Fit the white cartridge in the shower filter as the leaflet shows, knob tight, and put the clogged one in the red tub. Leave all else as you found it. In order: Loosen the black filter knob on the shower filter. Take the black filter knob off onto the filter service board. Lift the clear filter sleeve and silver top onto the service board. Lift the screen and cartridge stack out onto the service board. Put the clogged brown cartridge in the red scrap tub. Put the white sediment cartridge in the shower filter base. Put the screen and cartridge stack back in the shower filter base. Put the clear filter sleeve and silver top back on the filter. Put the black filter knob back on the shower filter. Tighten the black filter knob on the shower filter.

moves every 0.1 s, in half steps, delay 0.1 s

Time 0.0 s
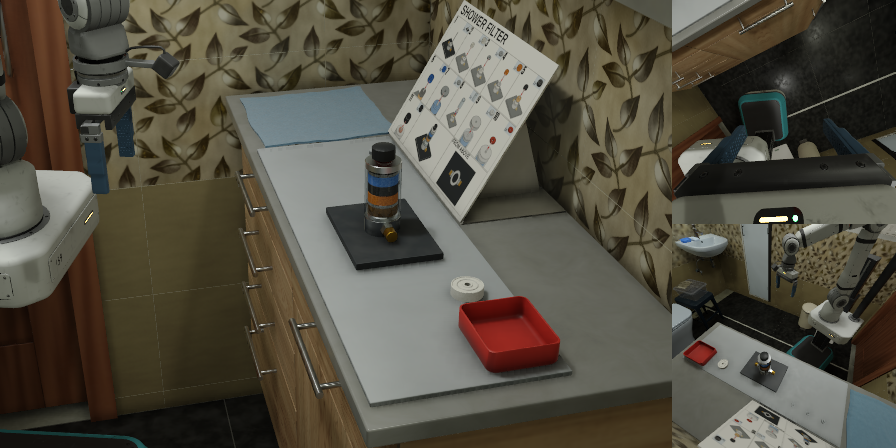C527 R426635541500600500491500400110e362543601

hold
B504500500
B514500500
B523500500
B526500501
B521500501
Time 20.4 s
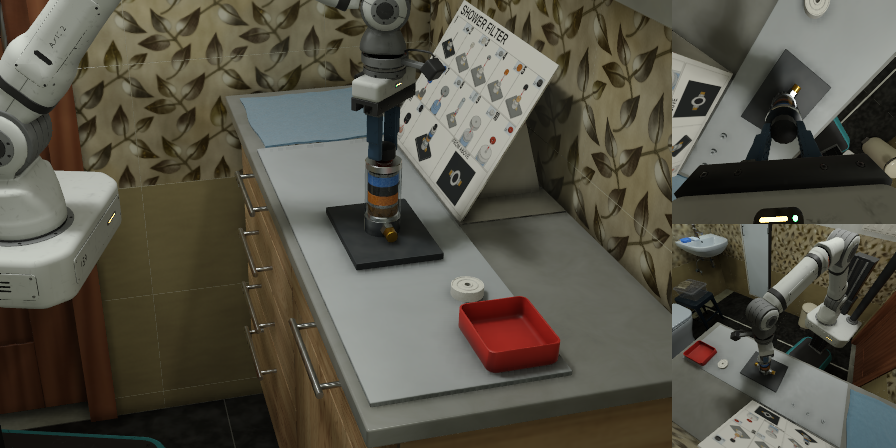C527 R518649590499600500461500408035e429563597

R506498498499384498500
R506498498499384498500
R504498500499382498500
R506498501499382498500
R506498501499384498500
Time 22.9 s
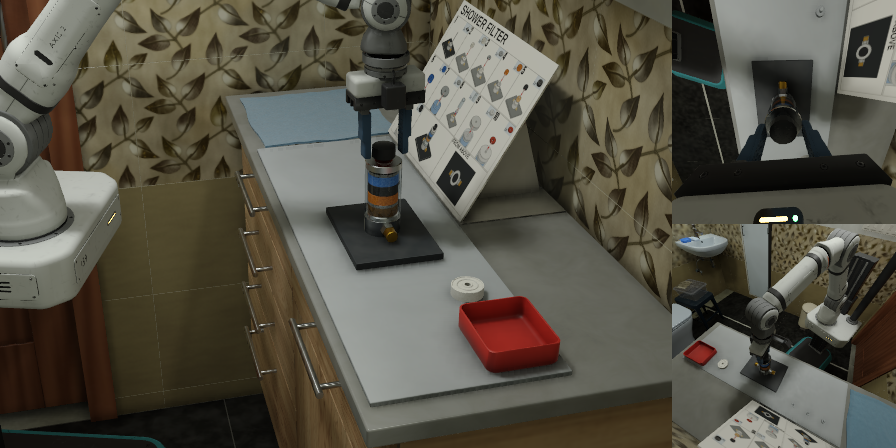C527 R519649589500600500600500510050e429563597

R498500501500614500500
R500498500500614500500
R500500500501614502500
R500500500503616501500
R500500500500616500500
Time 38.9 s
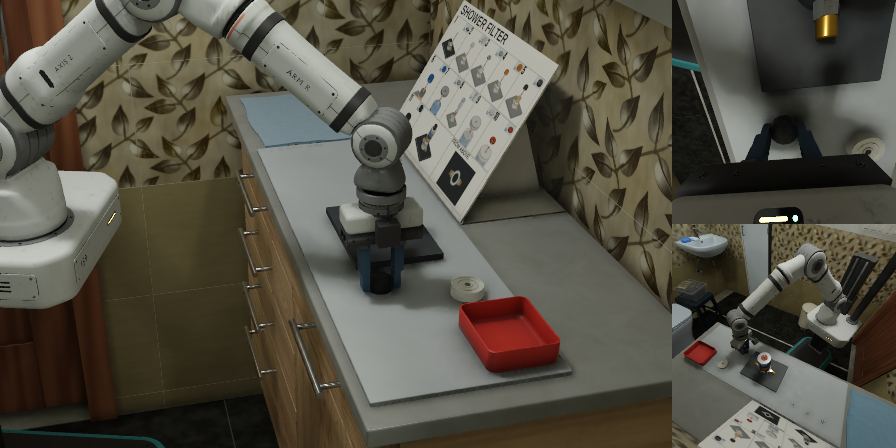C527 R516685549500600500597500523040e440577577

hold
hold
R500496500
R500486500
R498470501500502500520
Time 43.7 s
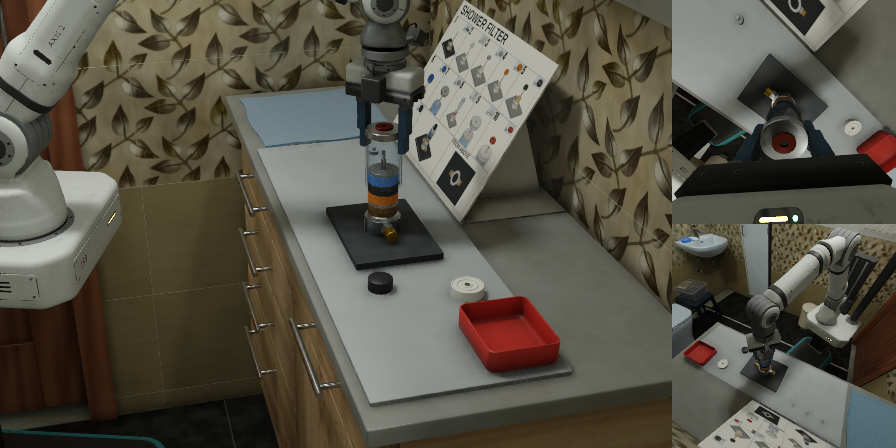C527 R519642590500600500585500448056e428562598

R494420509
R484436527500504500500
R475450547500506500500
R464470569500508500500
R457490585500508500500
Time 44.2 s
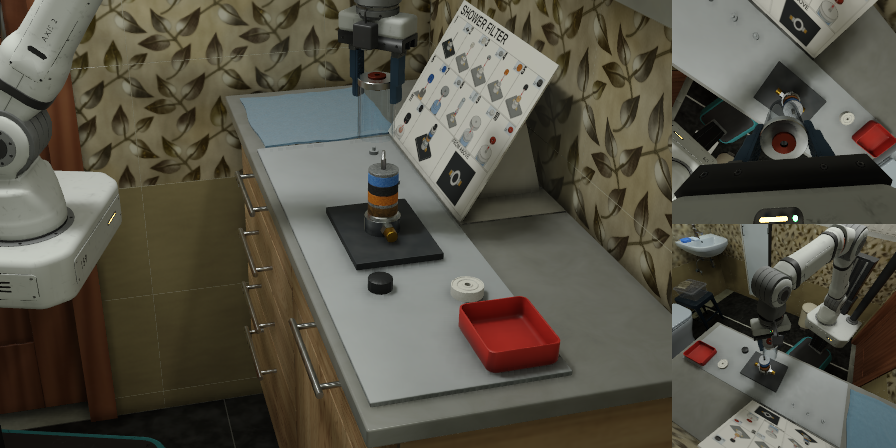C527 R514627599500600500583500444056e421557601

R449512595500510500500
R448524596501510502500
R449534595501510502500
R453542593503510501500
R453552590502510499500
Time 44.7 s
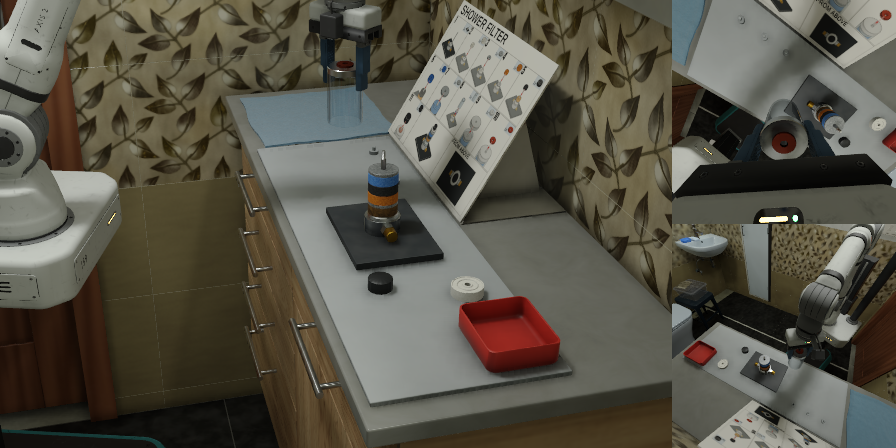C527 R502634623500600500578500437056e412553609

R456560583500510500500
R460568578500510500500
R464578573501510502500
R470588560503510501500
R475594547502508499500
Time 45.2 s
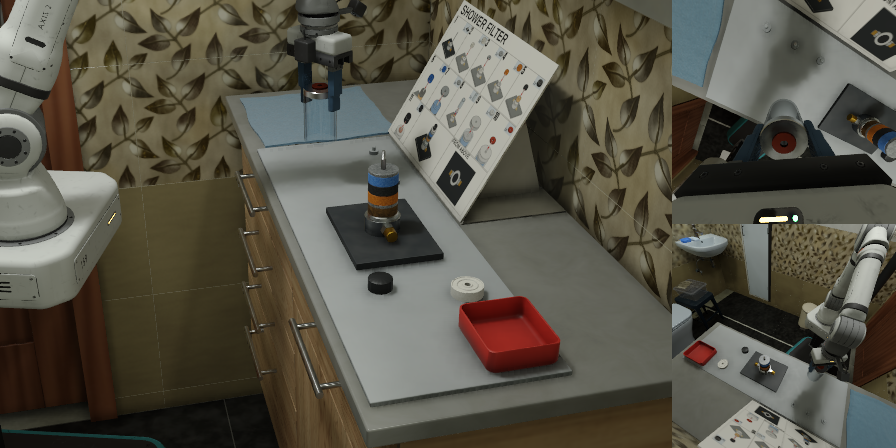C527 R492653643500600500571500430056e411553616

R485590529500506500500
R494576513500504500500
R498554504
R500530500
R500512500
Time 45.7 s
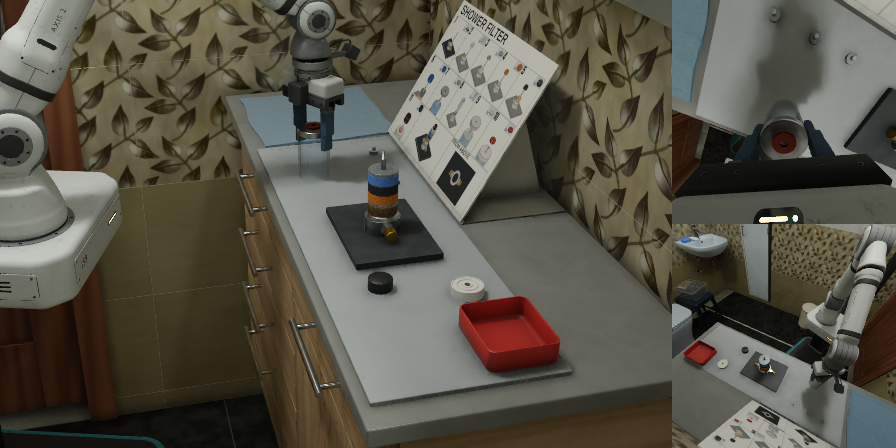C527 R490670647500600500569500428056e417557620

hold
hold
R500502500500500500511
R500500500500500500514
hold
hold
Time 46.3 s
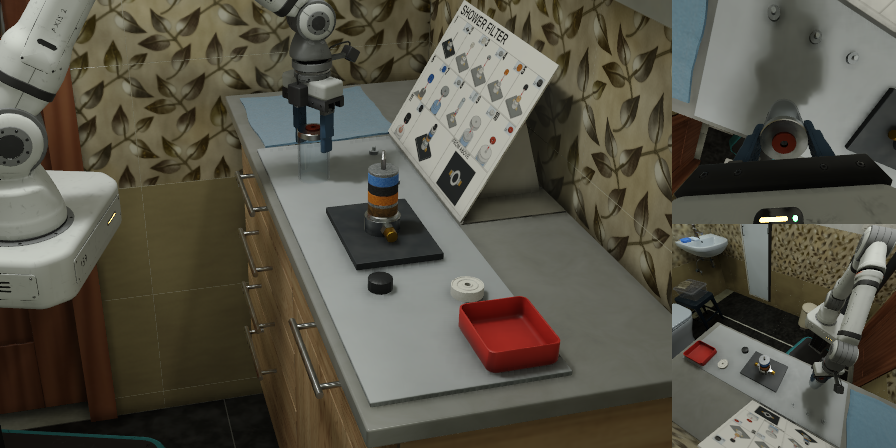C527 R490670647500600499569499428060e418557620

hold
R499496498
R499486498
R500470500
R500448500
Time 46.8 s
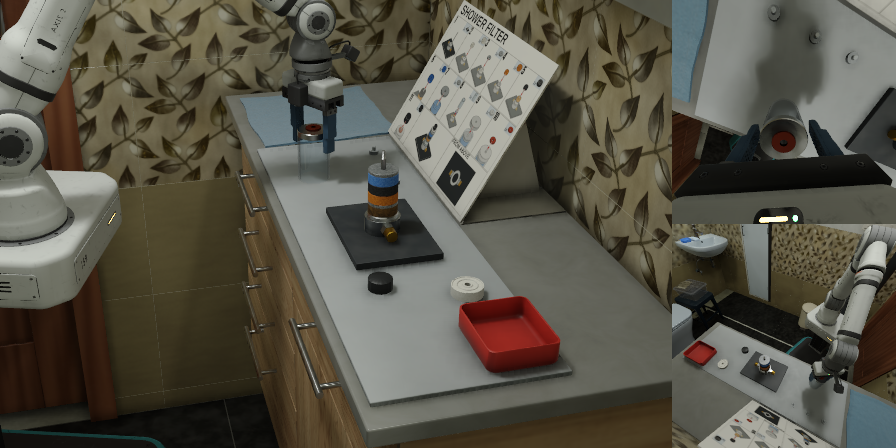C527 R490668647500600500569500428070e416556620

R500434496502502499492
R502432482504504495500
R506442461506506491500
R512458433510508489500
R518472410512510485500
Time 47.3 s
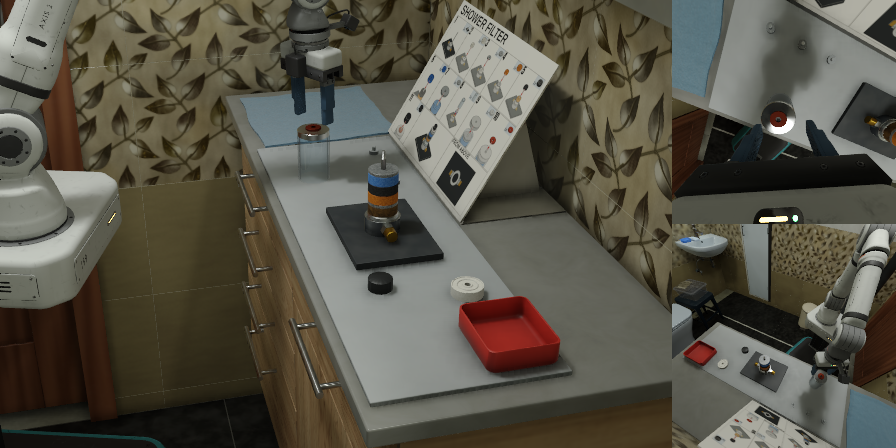C527 R490653641505600503567499425062e407551613

R523484395512512482500
R523494392512512482500
R525502391512510482500
R527506390512510482500
R529510391512512482500
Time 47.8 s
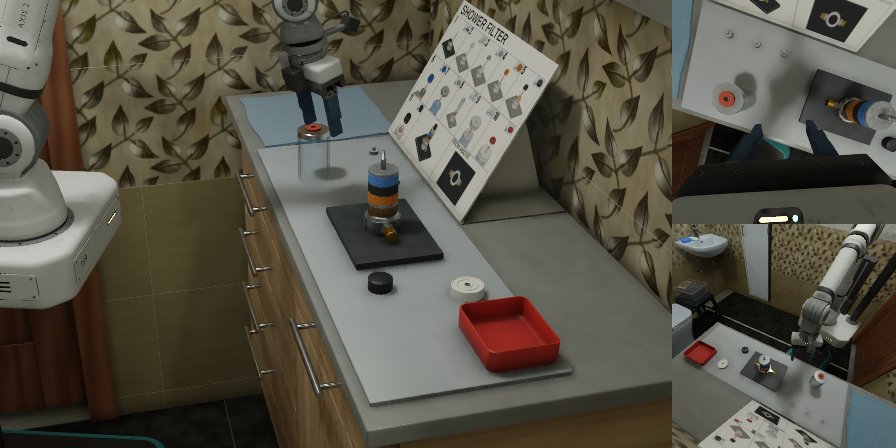C527 R496651614520597514559499419062e402549603

R531516394512512482500
R535524399511512484500
R537530407511510484500
R541534431509510485500
R544538457507508486500
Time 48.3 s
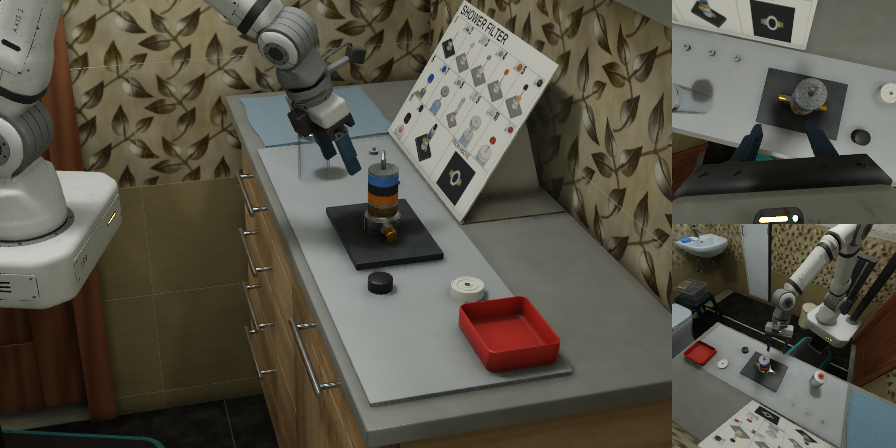C527 R504656588536591521551500414062e408551593

R546540490
R545540511502502496500
R539532520
R527522516
R513510509
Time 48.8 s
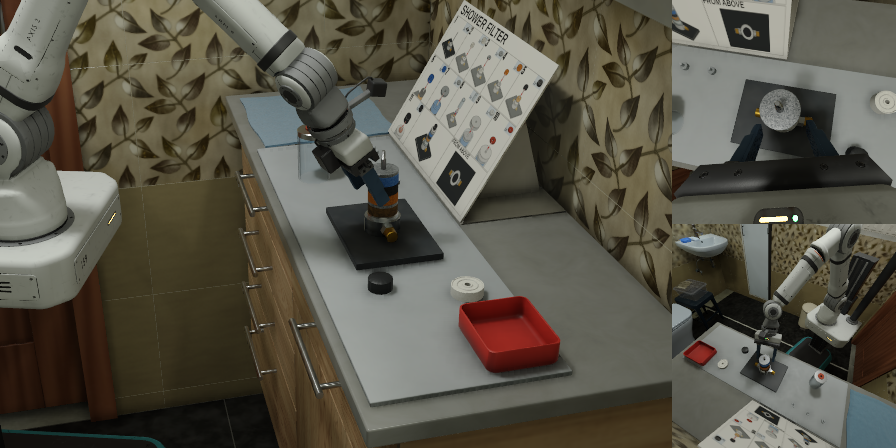C527 R515666587541588523548500412062e419557591

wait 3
R500500500
hold
hold
R508502505
R513504509
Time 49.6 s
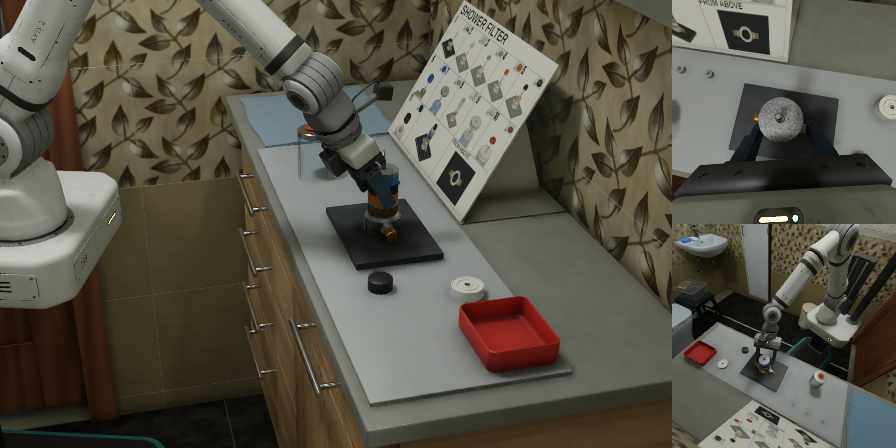C527 R517667588541588523548500412062e420558591

R516506511
R514506510
R509502506
hold
hold
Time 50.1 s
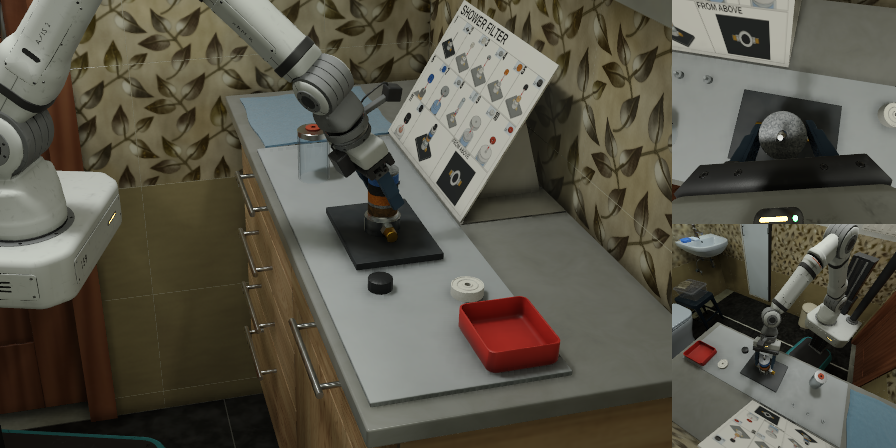C527 R520668590541588523548500412062e423559592

R499500498500500500474
hold
hold
hold
hold
hold
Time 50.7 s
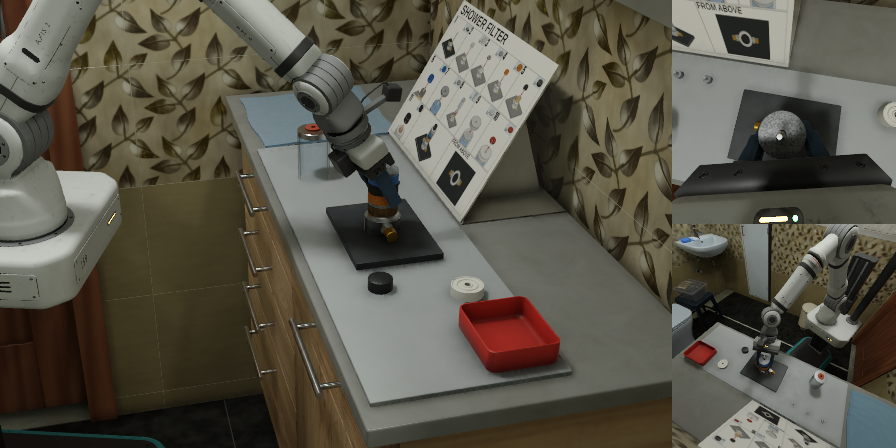C527 R520668590541588523548500412046e423559592

hold
hold
R500486500
R500468500
R500438500
R497418499
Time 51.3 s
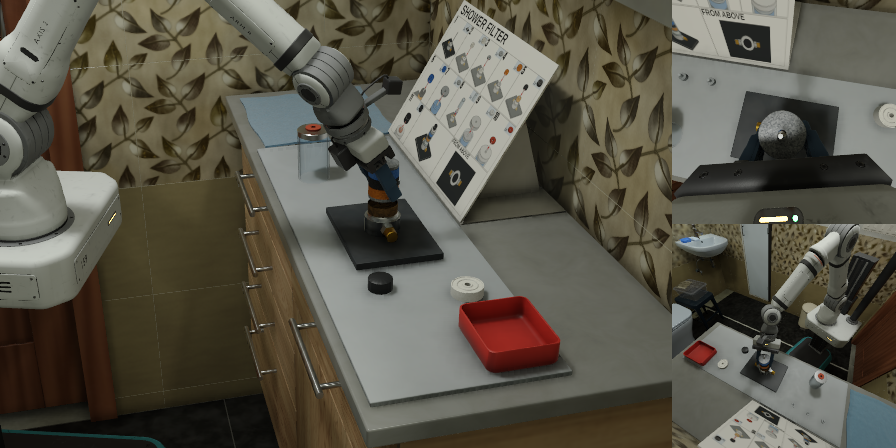C527 R520662590541588523548500412046e419557592

R497408499
R498412501
R497428509500498500500
R495448525500496500500
R495476551500492500500
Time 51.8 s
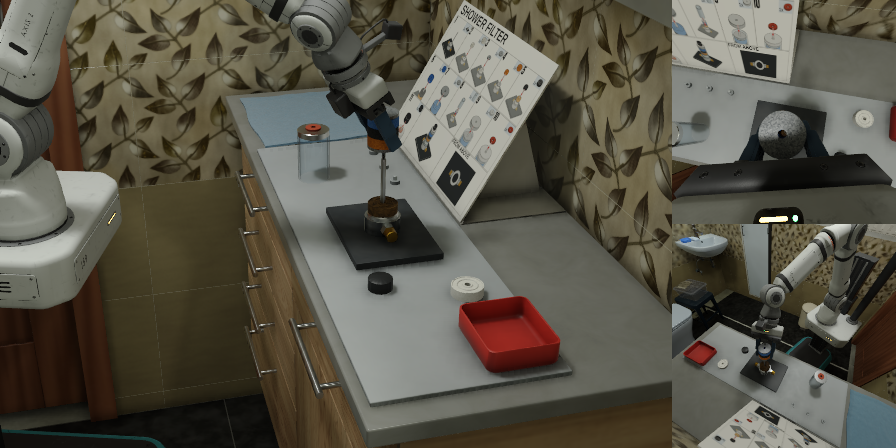C527 R519642592541588523549500413046e411552595

R493500574500490500500
R490526592500488500500
R489544600500488500500
R489562597500488500500
R489572590500486500500
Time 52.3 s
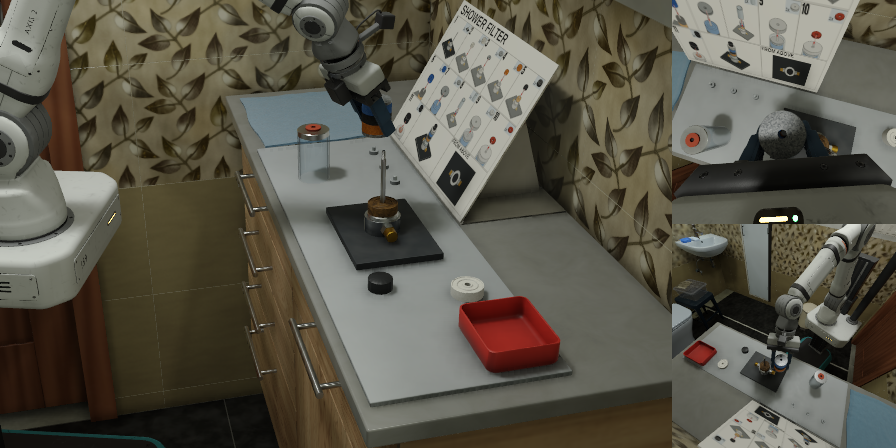C527 R517650615538589526557500418046e412553601

R490582580502486499500
R492590569503486501500
R495594551503486501500
R496592534500488500500
R498570518500492500500
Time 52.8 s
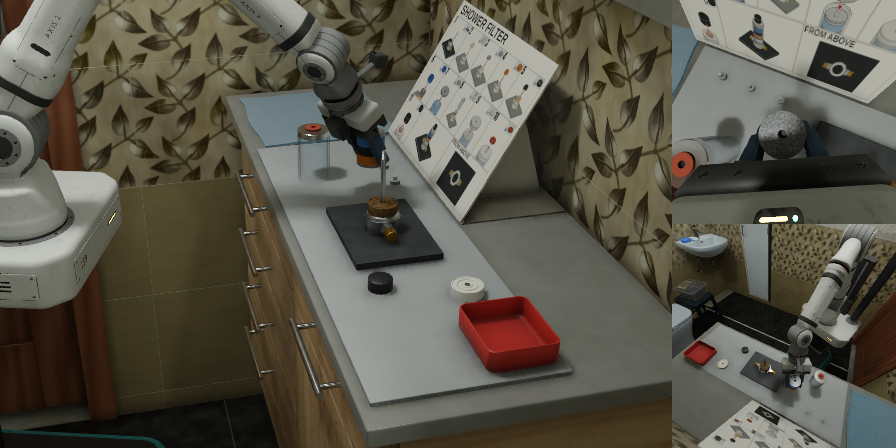C527 R515673631535588531567500426046e424560607

R497546507500494500500
R500520500
R499506498
hold
hold
hold
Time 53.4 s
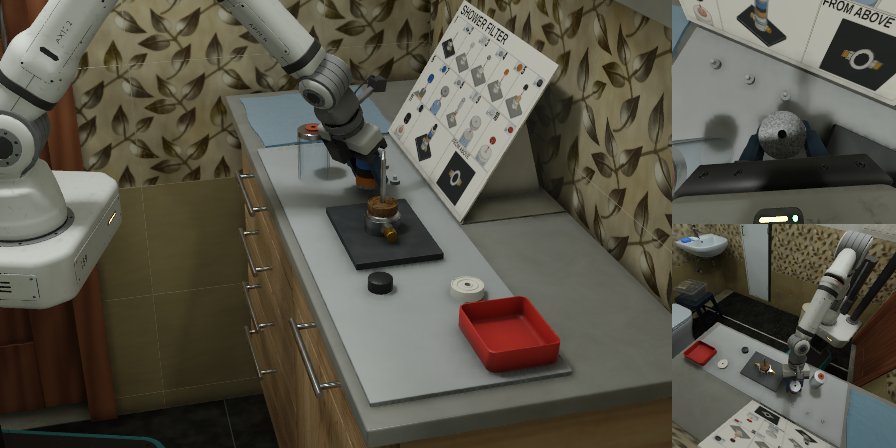C527 R515679632534589532569500427046e428562607

R500510500
R500520500
R500524500
R500518500
R498510501
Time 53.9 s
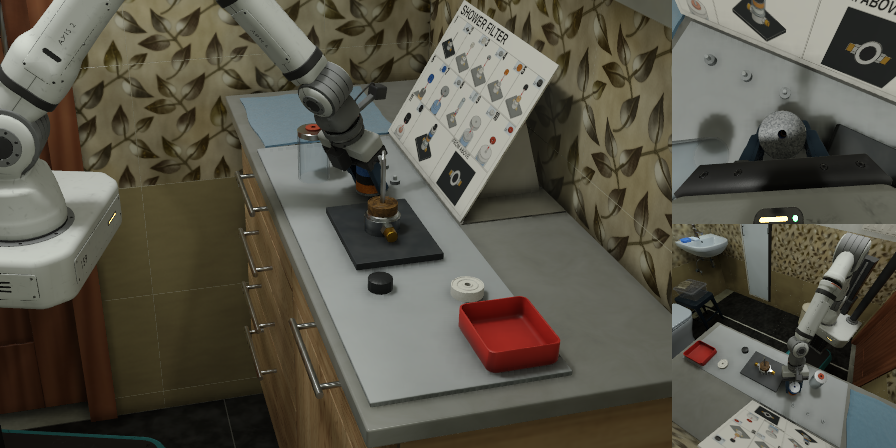C527 R515684632534589532569500427046e431564608

hold
R498504501500500500500
hold
hold
R498502501500500500510
R498500501500500500514
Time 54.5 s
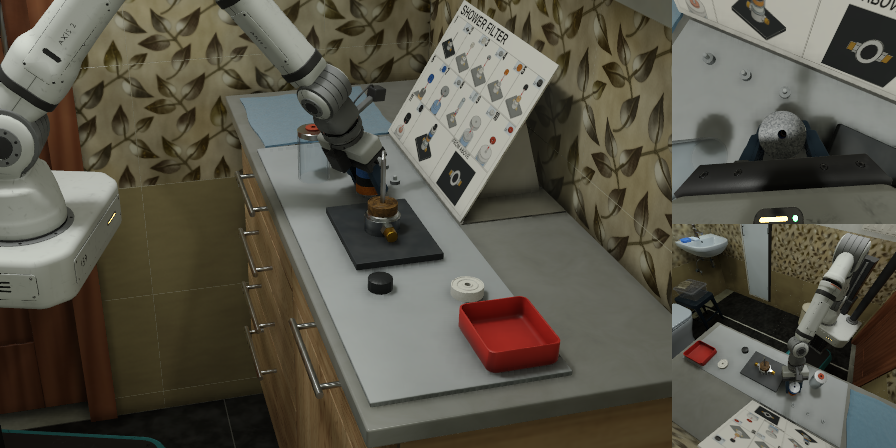C527 R515684632534588532569500427046e430564608

hold
hold
hold
R499498498
R492492491
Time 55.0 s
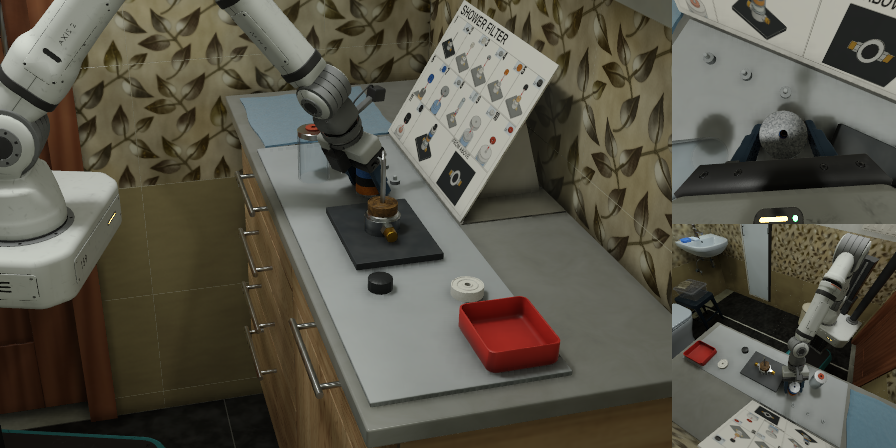C527 R515684632534588532569500427060e430564608

R481484481
R466470465
R455458453500500500503
R458450439502506499500
R468446428502512499500
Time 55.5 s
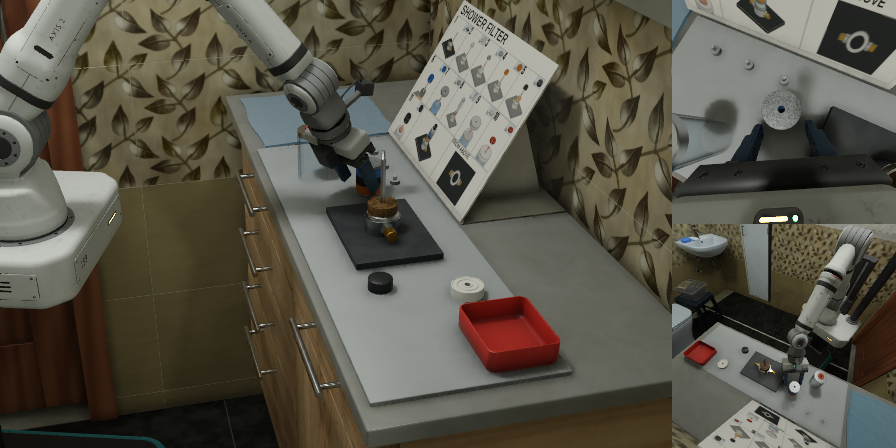C527 R508677624535588532568500427060e420557603

R484448413502516499500
R495450401502518496500
R504458392502520496500
R512464393502520496500
R522478405502516496500
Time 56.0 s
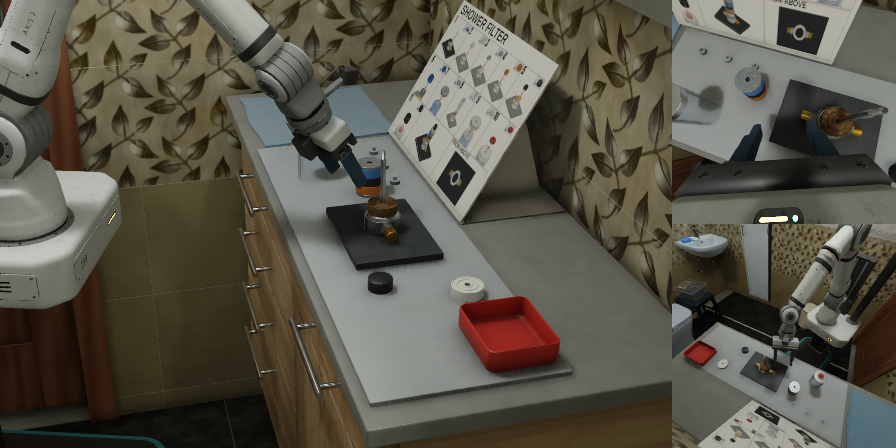C527 R505664600542586528556500417063e410552594

R526490422502514496500
R525506450502510499500
R523512476500508500500
hold
R504502500
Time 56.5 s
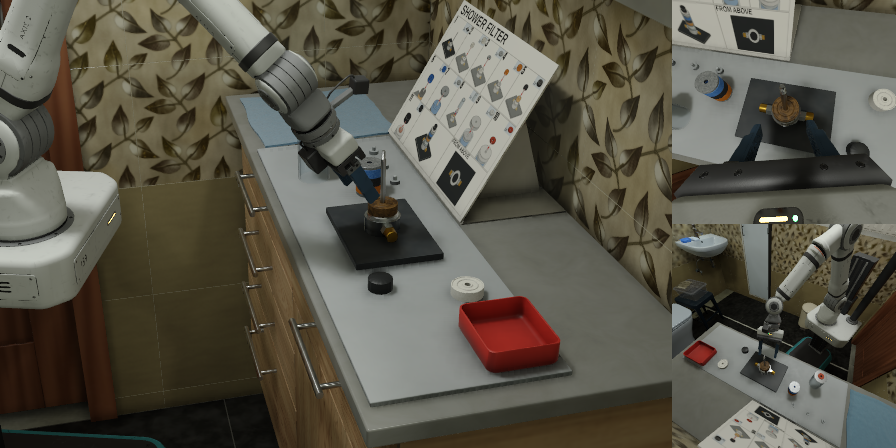C527 R511664585546585526548501412063e414554590

hold
R500500500
hold
hold
R508504505
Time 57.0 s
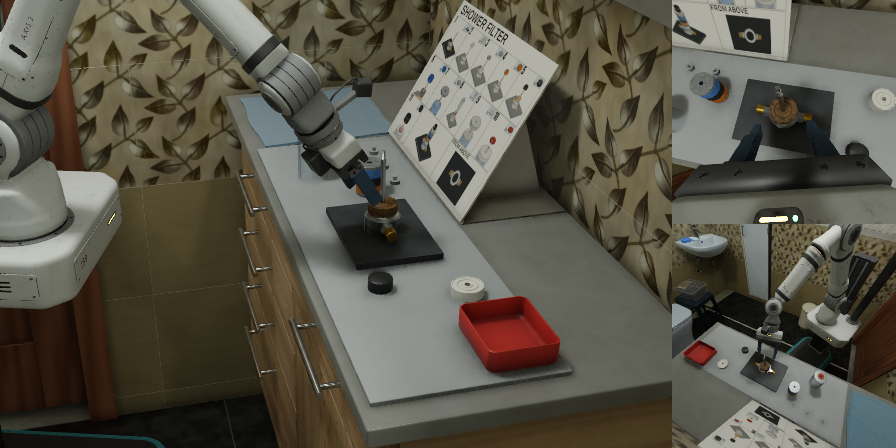C527 R511664585546585525548500412063e414554590

R516512511
R530524517
R539532520
R536528519
R524518515
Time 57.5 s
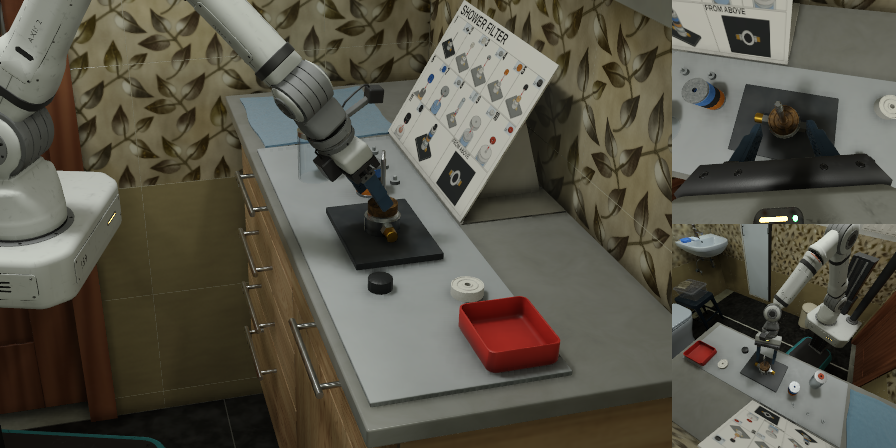C527 R517669589546585525548500412063e422559590

R510506505
R503502501
hold
hold
R498500501499500498472
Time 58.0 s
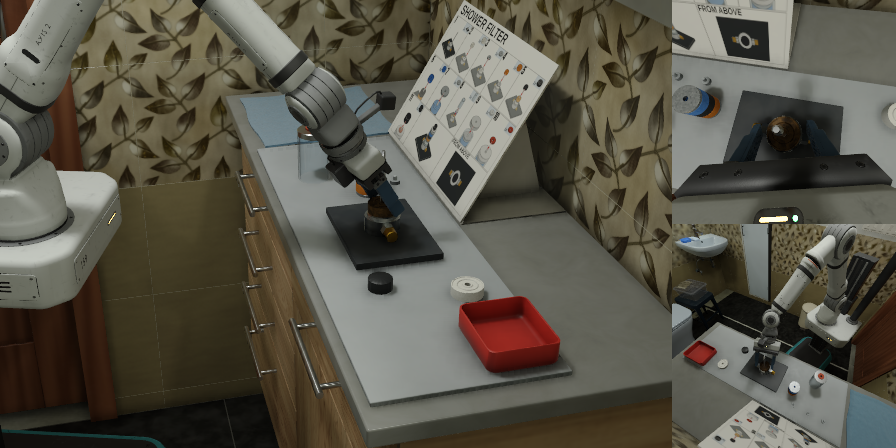C527 R520671590546585525548500412063e423560591

hold
hold
hold
hold
hold
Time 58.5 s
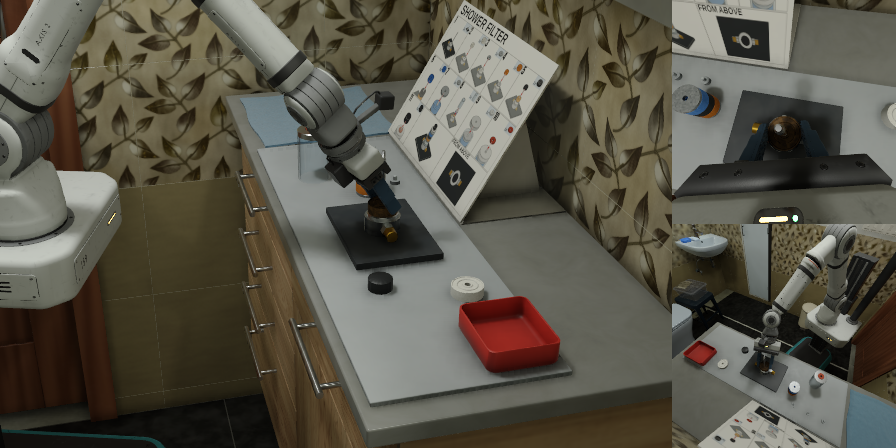C527 R520671590547585525548499412045e423559591

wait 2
R500484500
R500466500
R499440498
R497420499
R497408499
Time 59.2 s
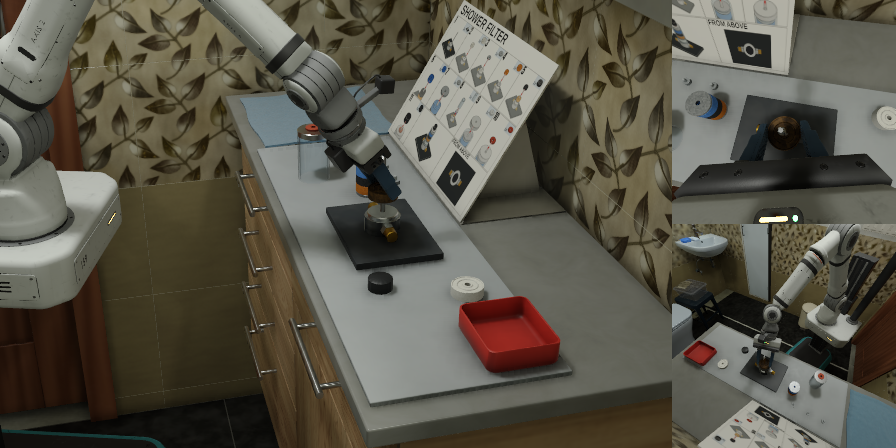C527 R520660590547585525547499412045e417556592

R497406499
R498420497
R502436492
R515454469501506502500
R528470444501510502500
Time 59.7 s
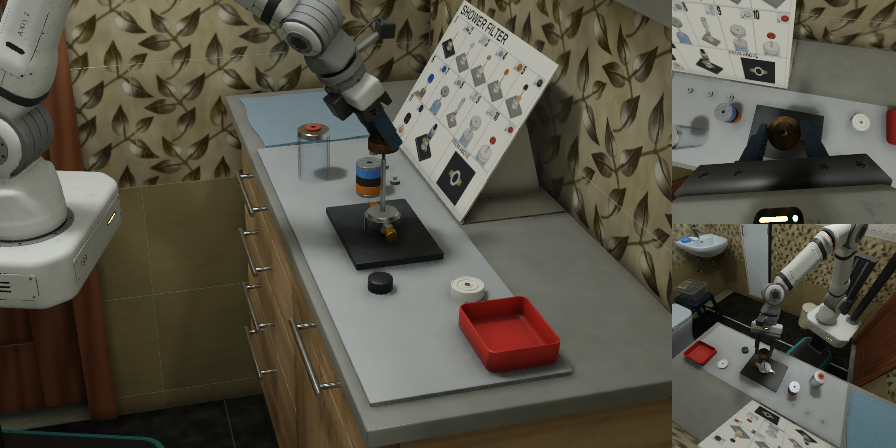C527 R521641587547585524546500411045e410552593

R539486417500512500500
R547498403500514500500
R551508395500516500500
R552514393499516498500
R550518394499516498500
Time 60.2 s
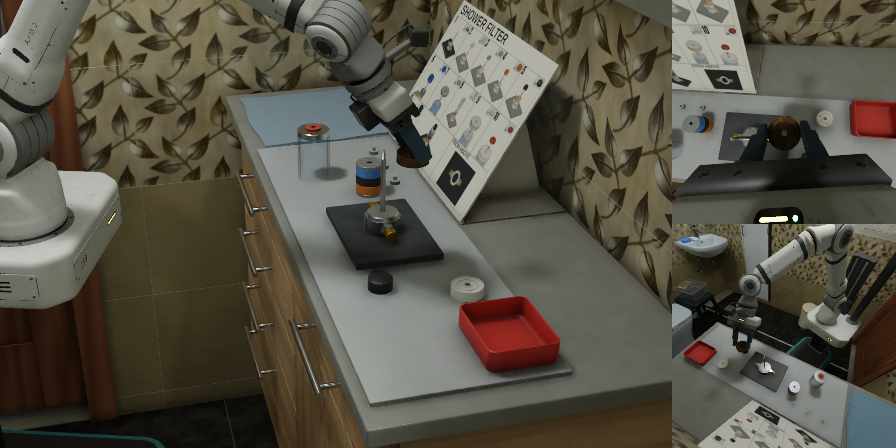C527 R532641563549585519535500406045e421559583

R549522395499516498500
R550528396499514498500
R551530398499516498500
R551534398500516500500
R549540399500516500500
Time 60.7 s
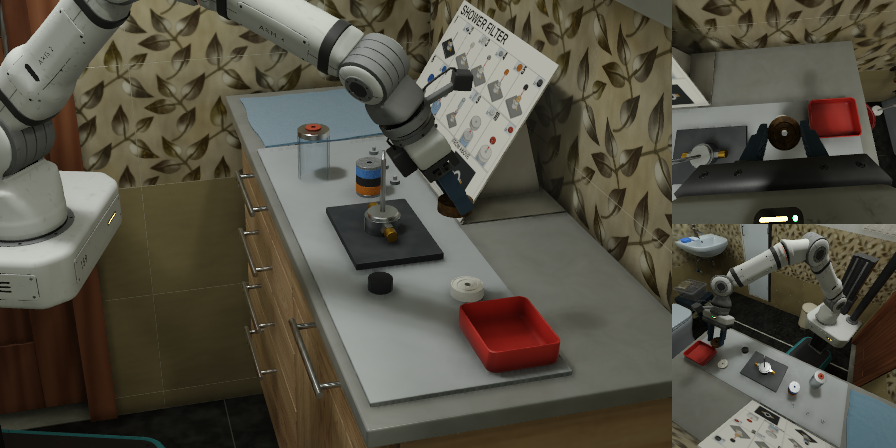C527 R545648536551585512522500402045e434574570

R546548401499516498500
R545554407499516498500
R539564420499514498500
R533570436499514498500
R520558461499510498500
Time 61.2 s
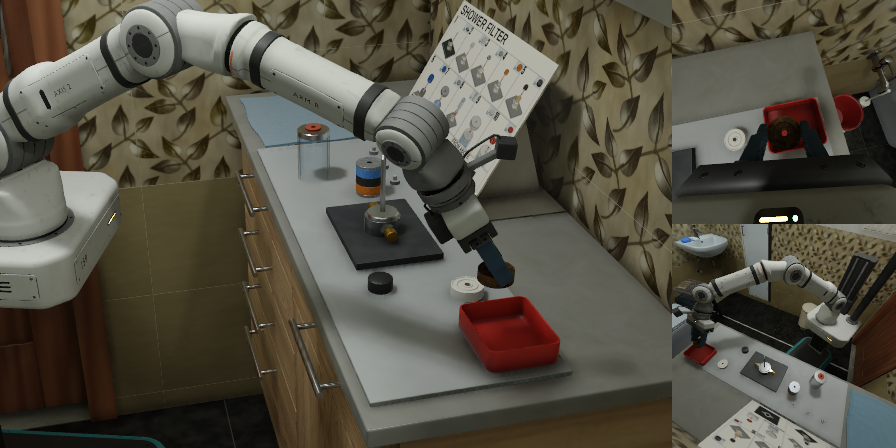C527 R555664513552585505509500400045e445595558

R510538482499506498500
R503518493500504500500
hold
hold
R498500501
hold
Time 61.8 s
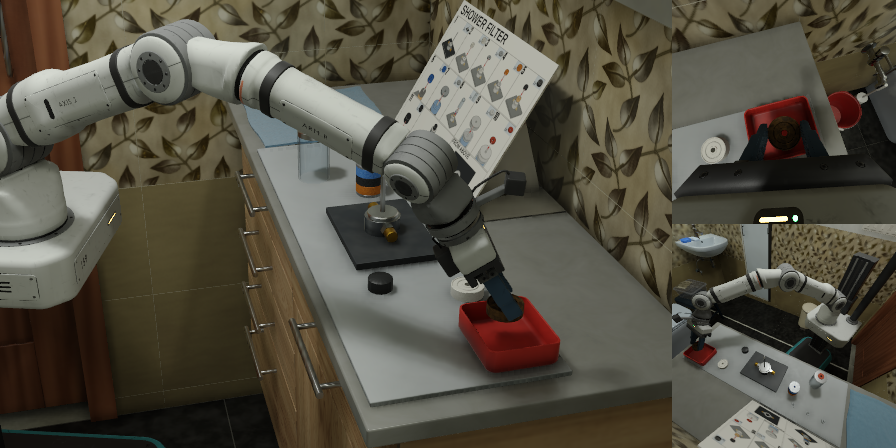C527 R556669511553585503506500400045e447599556

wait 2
R504512507
R509528511
R508548509
R503554505
R498546501
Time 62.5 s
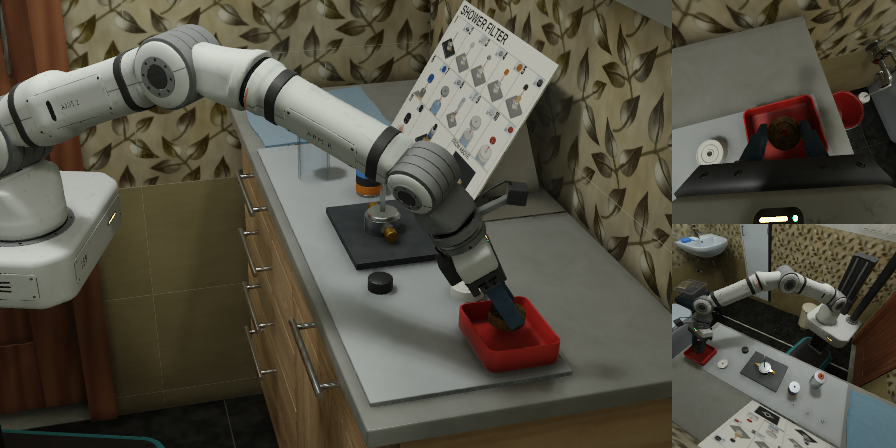C527 R558676512552585503506500400045e449603556

R500530500
R500514500
R500504500
hold
hold
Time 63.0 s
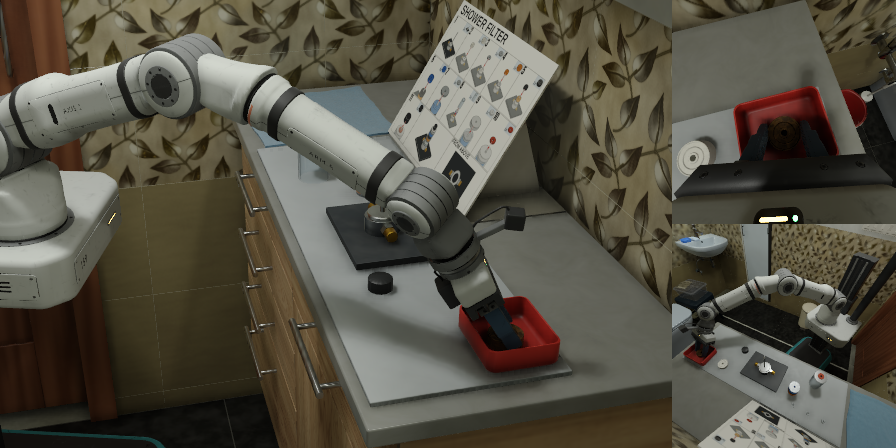C527 R557682513553585503506500400045e449604556

R500502500
R500504500
hold
hold
R500502500500500500510
R500500500500500500512
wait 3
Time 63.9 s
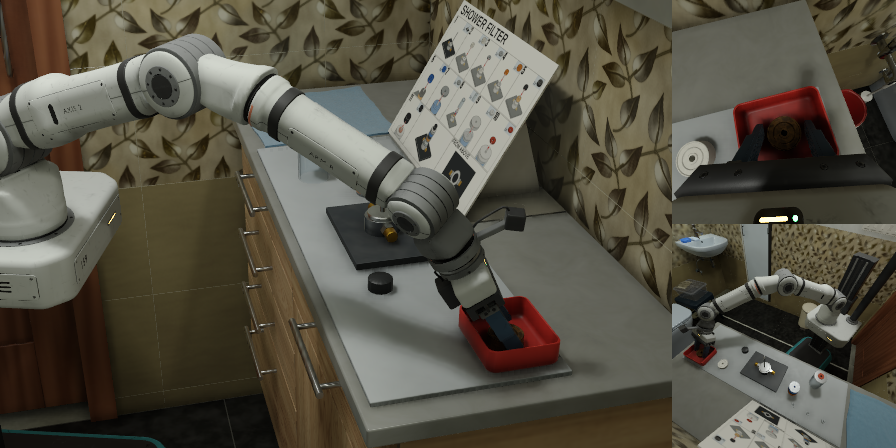C527 R557682513553585503506500400057e449604556

R500496500
R500484500
R498468501500500500505
R496450505500496500500
R493440514500490500500
R484446539500482500500
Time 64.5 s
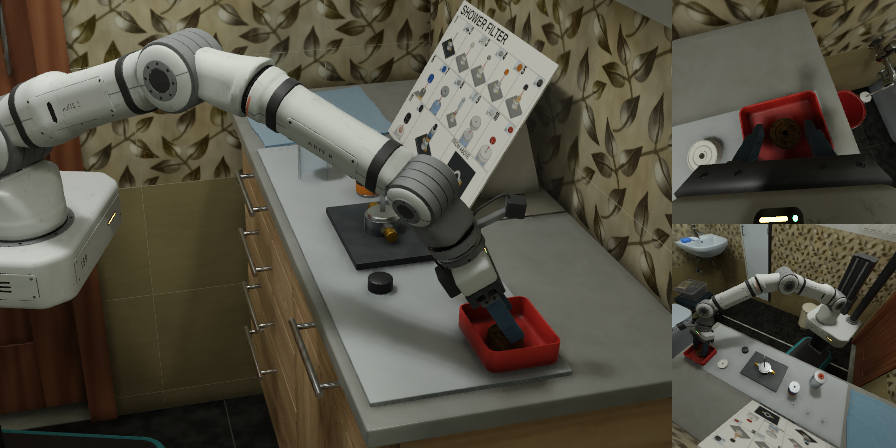C527 R557675513553585504508500400062e448600557

R475460564500474500500
R463482590500468500500
R456500602500464500500
R459520598500464500500
R464534585500468500500
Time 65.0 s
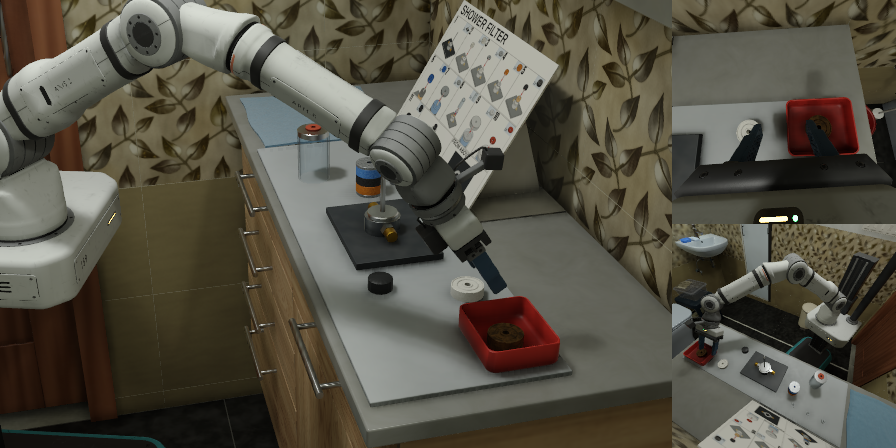C527 R549669533550585517533499406062e442585565

R477540553501476502500
R488532529501484502500
R495520510
hold
hold
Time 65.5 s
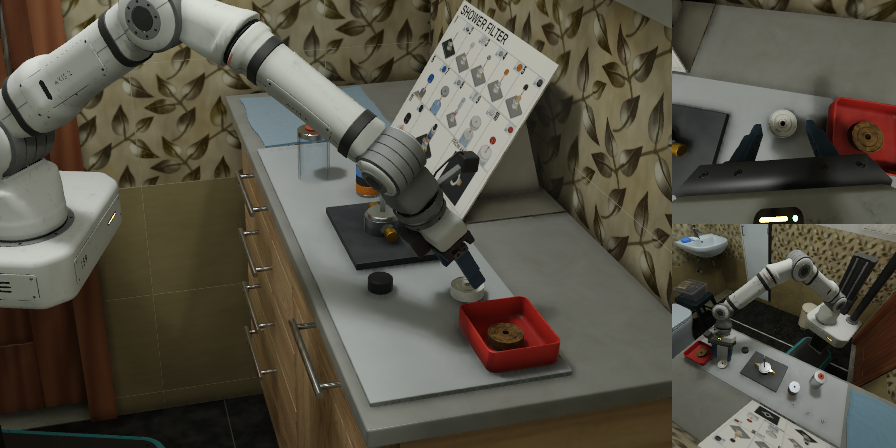C527 R545676543546585525547500412062e442585566

hold
R500500500500498500500
R500500500
hold
hold
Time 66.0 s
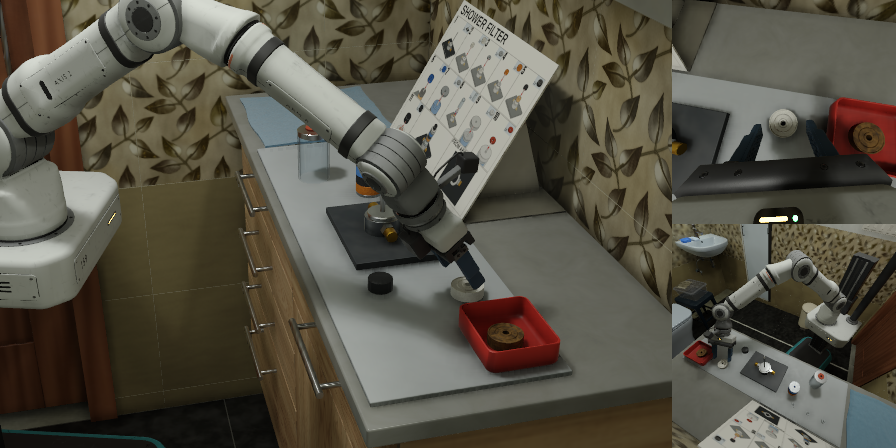C527 R545676543546585525548500412062e443585566

R506512506
R513524509
R516532511
R515530509
R508518509
hold
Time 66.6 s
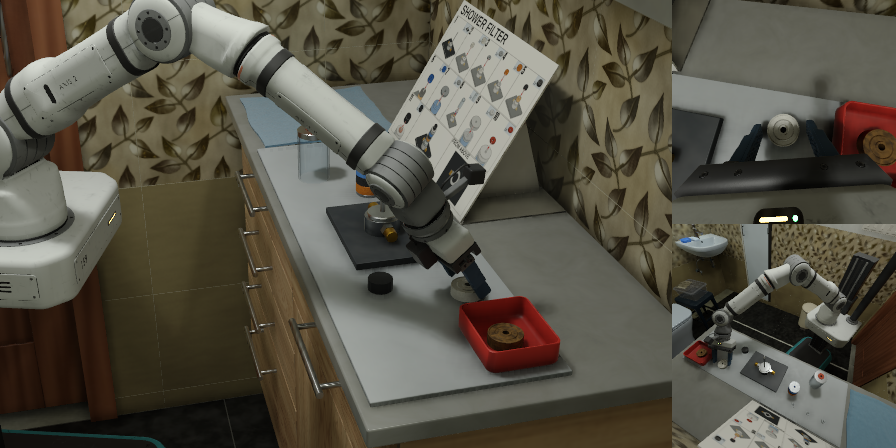C527 R548682545546585525548500412062e446589566

R500498500
hold
R500500500500500500473
hold
hold
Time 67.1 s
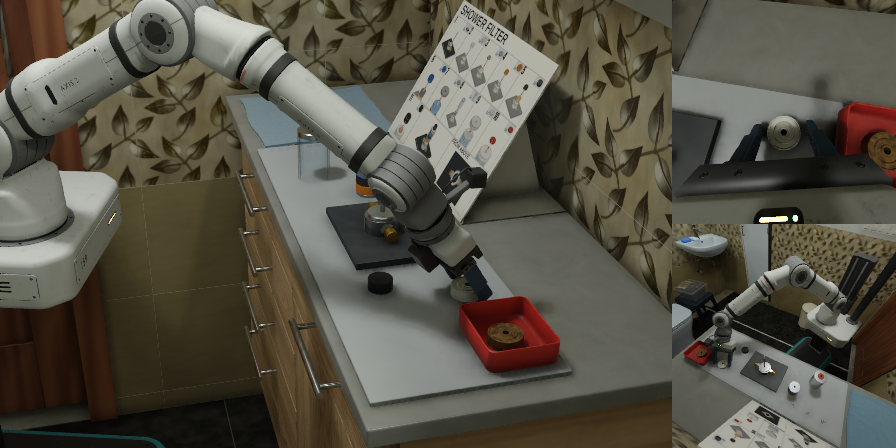C527 R548683546546585525548500412057e446589567

hold
hold
hold
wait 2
R500486500
R498470501
